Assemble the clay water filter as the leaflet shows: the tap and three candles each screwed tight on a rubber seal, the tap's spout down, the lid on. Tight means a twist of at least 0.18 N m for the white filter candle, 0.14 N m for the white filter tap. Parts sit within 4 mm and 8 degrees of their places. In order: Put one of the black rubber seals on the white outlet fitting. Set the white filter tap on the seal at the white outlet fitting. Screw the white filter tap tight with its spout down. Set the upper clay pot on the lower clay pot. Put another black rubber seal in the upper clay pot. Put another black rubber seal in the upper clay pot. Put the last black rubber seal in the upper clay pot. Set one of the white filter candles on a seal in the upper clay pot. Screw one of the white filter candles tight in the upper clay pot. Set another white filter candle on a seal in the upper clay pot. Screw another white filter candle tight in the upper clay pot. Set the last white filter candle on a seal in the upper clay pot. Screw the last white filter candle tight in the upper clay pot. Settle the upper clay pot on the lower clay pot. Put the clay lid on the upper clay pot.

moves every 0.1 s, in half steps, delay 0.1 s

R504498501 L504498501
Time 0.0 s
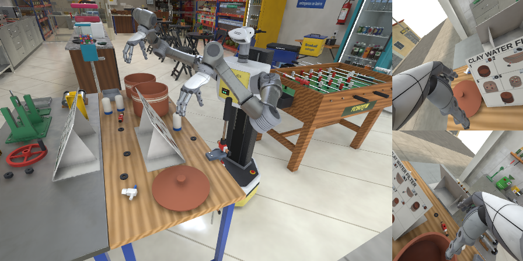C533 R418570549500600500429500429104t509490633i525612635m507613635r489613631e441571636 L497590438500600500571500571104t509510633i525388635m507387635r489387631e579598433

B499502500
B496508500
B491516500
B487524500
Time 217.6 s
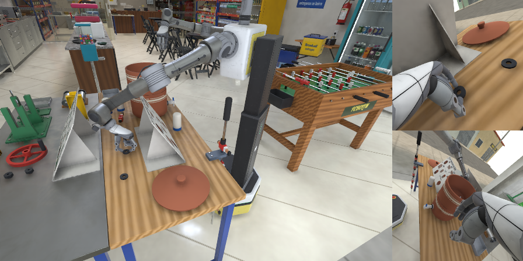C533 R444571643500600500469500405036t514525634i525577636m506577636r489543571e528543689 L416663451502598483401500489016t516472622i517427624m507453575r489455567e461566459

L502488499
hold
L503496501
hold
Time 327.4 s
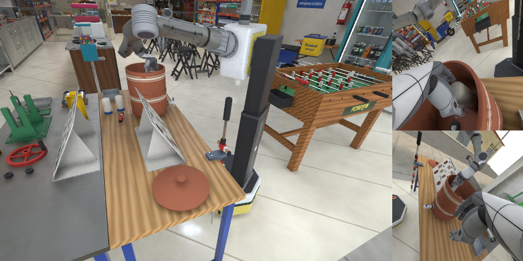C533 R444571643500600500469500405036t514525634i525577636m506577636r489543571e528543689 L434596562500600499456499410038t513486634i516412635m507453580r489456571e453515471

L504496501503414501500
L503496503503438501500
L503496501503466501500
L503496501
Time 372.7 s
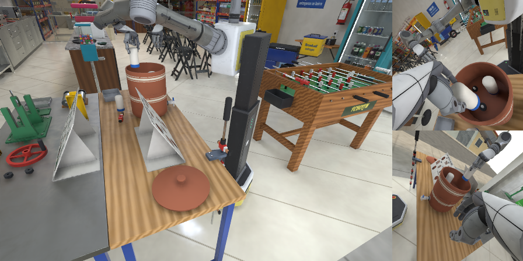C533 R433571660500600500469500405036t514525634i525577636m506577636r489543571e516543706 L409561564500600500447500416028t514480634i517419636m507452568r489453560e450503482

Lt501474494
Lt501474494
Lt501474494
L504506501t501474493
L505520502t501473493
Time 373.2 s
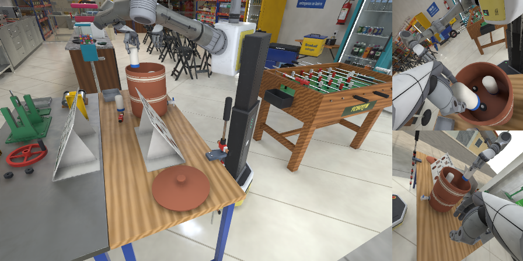C533 R433571660500600500469500405036t514525634i525577636m506577636r489543571e516543706 L409561564500600500447500416028t514480634i517419636m507452568r489453560e450503482

L505538502t502474494
L506556504t502474494
L507566506498502501500t502474494
L507568506t502474494
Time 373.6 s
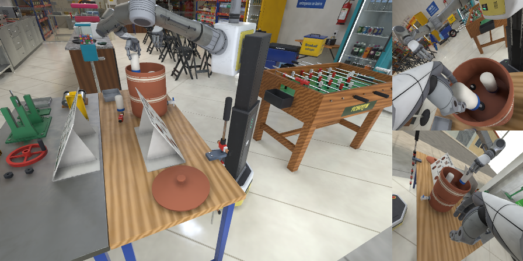C533 R433571660500600500469500405036t514525634i525577636m506577636r489543571e516543706 L409572565500600500446500416028t514480634i517419636m507452568r489453560e449505482

L506564504t502474494
L506560500t502474494e484512514
L506550500t502474494e486510514
L504536501t502474494e488510513
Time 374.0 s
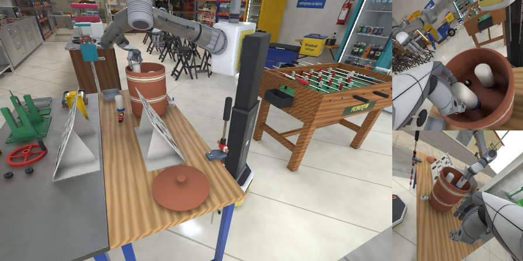C533 R432571660500600500469500405036t514525634i525577636m506577636r489543571e516543706 L410587565500600499446499416028t514480634i517419636m507452568r489453560e446508484

L504524501t502474494
L504514501t502474494
L503510501t502474494
L503508501t502474494
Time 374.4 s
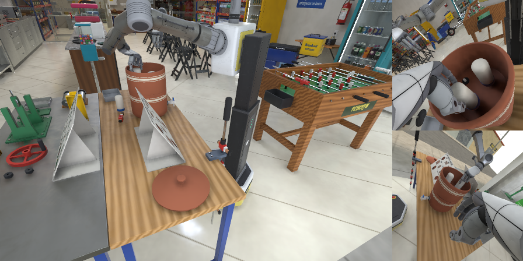C533 R433571660500600500469500405036t514525634i525577636m506577636r489543571e516543706 L410593565500600499446499416028t514480634i517419636m507452568r489453560e444510485

L504508501t502474494
L504512499t502474494
L502516499t502474494
L502516499t502474494
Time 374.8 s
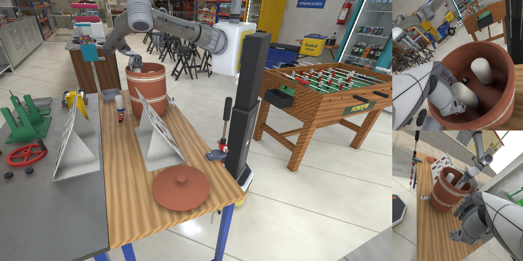C533 R433571660500600500470500405036t514525634i525577636m506577636r489543571e516543705 L410593565499600500446499416028t514480634i517420635m507452568r489453560e444510486

L502518499t502473493
Lt502473493
Lt502473494
Lt502473494
Lt502473494
L503510497t502473494
L503502497t502473494
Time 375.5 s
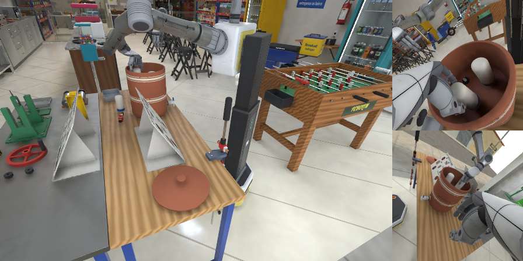C533 R433571660500600500470500405036t514525634i525577636m506577636r489543571e515543705 L410593566499600500446499416028t513481634i517421635m507452568r489453560e444510486

L503496497t502473494
L503494497t502472494
L503496497t502472494
L506500498t502473494
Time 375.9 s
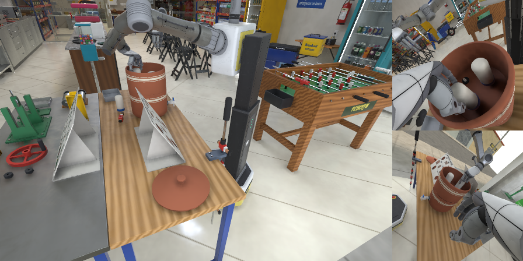C533 R432571660500600500469500405036t514525634i525577636m506577636r489543571e516543705 L410593565500600500446500416028t513481634i517420635m507452568r489453560e444510485

L506504498t502473494
L504510499t502473494
L502512499t502473494
L502516499t502473494
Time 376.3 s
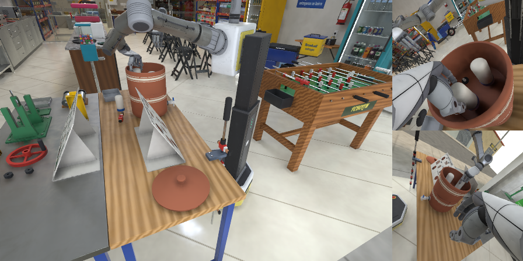C533 R433570660500600500469500405036t514525634i525577636m506577636r489543571e516543706 L410593565500600500446500416028t513481634i517420635m507452568r489453560e444510485

L502518499t502473494
Lt502473494
Lt502473494
Lt502473494
Lt502473494
L504512499t502472494
